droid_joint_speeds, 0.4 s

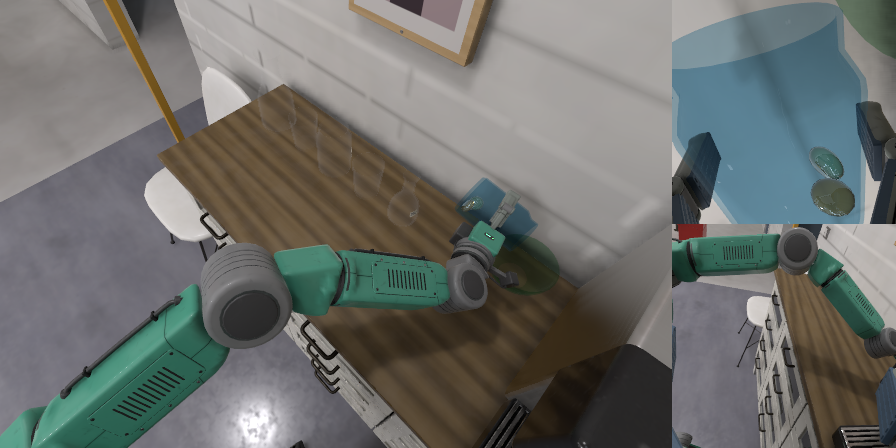R joints 95 67 130 125 146 49 -24, 322 -162 352, 4 98 -21, 100 -3 6, 116. L joints 114 5 31 60 42 48 19, 854 255 125, 93 35 -15, -20 12 -97, 87. Torso joints 219. Base. Camera 371 100 698, 30 46 -84, 82 -57 -1

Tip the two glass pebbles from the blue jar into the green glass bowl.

[0.00, 0.00, 0.00, 0.00, 0.00, 0.00, 0.00, 0.00, -0.02, -0.16, -0.13, -0.11, 0.08, 0.06, -0.40, 0.33, 0.000, 0.000, 0.000, 0.000]
